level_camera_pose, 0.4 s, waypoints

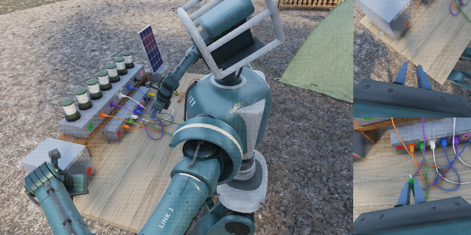R -146 661 894, -47 88 10, 22 0 98, 12. L -328 590 419, -7 88 46, 99 1 13, 25. Base. Camera 813, -3 61 79, 100 5 0
R464665473453588510522500598012 L418648355493588546599501513025 B500500500

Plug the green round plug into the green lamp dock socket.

R426662457462592511528500596000
